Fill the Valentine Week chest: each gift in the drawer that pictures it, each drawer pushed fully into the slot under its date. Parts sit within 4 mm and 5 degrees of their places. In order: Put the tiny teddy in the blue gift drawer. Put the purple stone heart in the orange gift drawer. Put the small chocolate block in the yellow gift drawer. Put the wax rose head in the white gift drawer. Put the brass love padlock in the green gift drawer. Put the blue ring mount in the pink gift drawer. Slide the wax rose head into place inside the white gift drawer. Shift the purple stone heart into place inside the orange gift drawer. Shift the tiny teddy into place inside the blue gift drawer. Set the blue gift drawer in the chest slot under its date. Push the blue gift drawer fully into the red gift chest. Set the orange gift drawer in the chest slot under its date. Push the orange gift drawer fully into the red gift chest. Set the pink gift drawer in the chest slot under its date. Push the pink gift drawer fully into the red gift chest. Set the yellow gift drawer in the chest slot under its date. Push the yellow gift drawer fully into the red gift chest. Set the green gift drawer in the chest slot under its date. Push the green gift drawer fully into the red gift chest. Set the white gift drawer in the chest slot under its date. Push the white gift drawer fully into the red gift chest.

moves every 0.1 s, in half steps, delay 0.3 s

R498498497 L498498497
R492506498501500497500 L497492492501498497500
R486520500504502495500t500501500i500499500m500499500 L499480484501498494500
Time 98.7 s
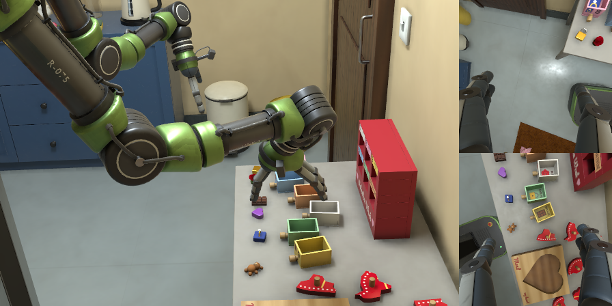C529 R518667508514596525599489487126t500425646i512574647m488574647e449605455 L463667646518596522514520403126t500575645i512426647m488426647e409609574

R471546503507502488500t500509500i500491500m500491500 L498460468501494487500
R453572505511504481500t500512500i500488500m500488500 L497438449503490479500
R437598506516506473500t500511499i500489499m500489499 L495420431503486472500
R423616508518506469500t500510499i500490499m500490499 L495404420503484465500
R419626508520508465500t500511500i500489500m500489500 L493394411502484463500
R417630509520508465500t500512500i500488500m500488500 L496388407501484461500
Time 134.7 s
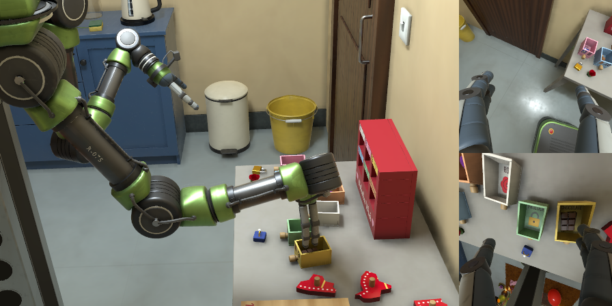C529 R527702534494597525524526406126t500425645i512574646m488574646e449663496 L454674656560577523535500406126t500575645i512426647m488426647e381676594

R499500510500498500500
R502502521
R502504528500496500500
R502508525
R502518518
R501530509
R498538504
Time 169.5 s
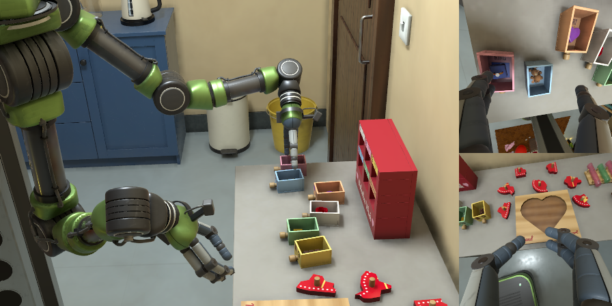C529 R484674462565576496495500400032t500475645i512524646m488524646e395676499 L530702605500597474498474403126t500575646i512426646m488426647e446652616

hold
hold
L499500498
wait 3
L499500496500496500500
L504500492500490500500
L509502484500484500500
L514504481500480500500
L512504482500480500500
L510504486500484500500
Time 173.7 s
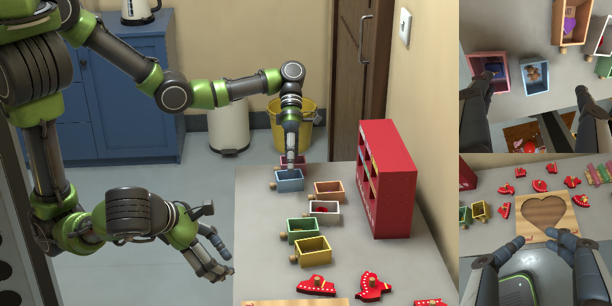C529 R484674462565576496495500400032t500475645i512524646m488524646e395676499 L528703603497597474490474404126t500575646i512426647m488426646e447651616

hold
L499496491502496499500
L501494480506492498500
L506494458513484498500
L511496437520476501500
L513498419524468501500
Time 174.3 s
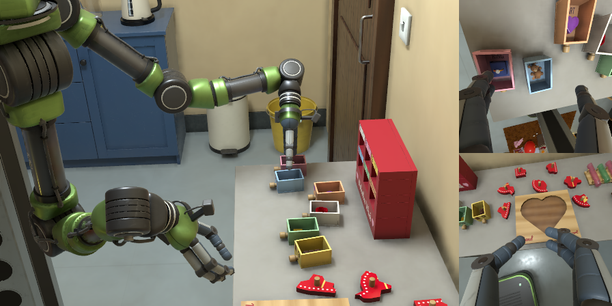C529 R484674462565576496495500400032t500475645i512524646m488524646e395676499 L528702605497597475490475404126t500575646i512426647m488426646e446652616

L517500407529464500500
L517502400530462502500
L519502399531460503500
L519502399532458505500
L519502399531460506500
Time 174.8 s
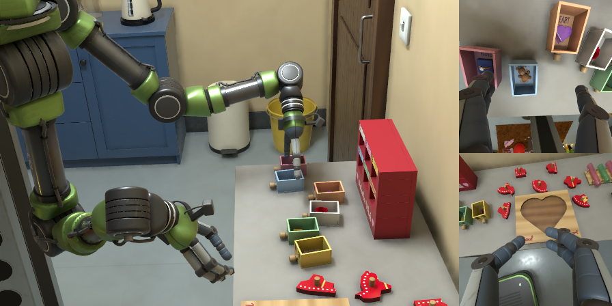C529 R484674462564576496495500400032t500475645i512524646m488524646e395676499 L530702592500599489507489401126t500575646i512426647m488426647e443656606

L518502404528462506500
L516504415525466505500
L511508437519476504500
L507512460513484501500
L503510479
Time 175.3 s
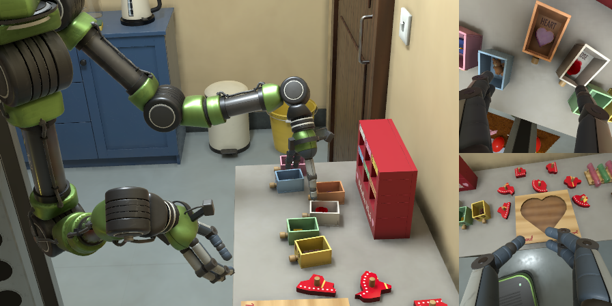C529 R484674462564576496495500400032t500475645i512524646m488524646e395676499 L534703575496600507531508405126t500575646i512426647m488426647e445654596

L500506493
hold
L498500501500500500500
hold
hold
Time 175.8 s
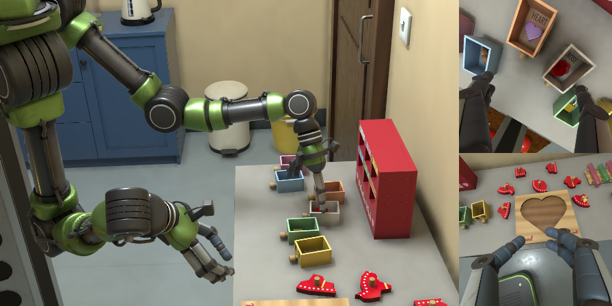C529 R484674462565576496495500400032t500475645i512524646m488524646e395676499 L536705567493599516542517411126t500575646i512426647m488426647e447652590

L499500513
L502500528497500499500
L502502547494500499500
L504504557
L502504554494502499500
L502504542
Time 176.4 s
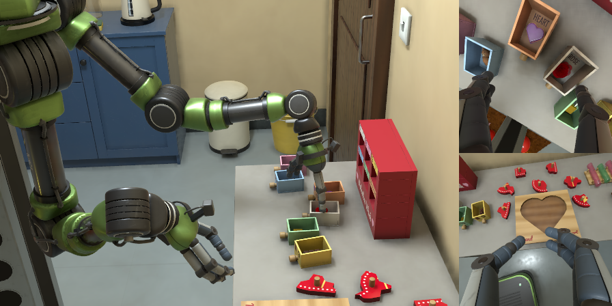C529 R484674462565576496495500400032t500475645i512524646m488524646e395676499 L536705570493599515542516410126t500575646i512426647m488426647e447652591

L500512529
L500520514
L498524508
L498522504
L498518501
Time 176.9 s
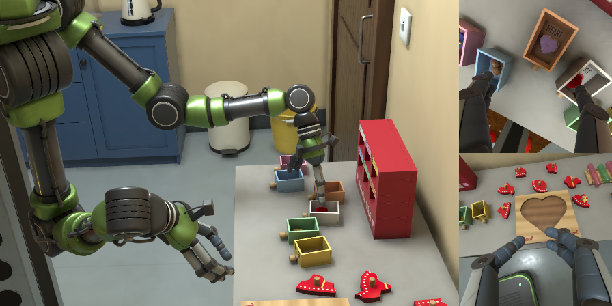C529 R484674462565576496495500400032t500475645i512524646m488524646e395676499 L537707577494599513541514410126t500575646i512426647m488426647e447652595

L498514501
hold
hold
hold
L497502499
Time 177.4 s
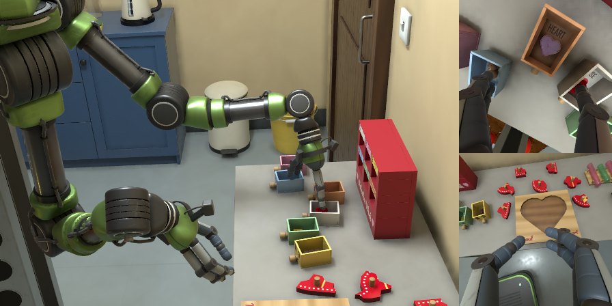C529 R484674462565576496495500400032t500475645i512524646m488524646e395676499 L537710577494599512541514410126t500575646i512426647m488426647e447652595

L496500501
L491500497503492501500
L483500492503486501500
L478500488500482500500t500499500
L477500487500480500500
L482500491
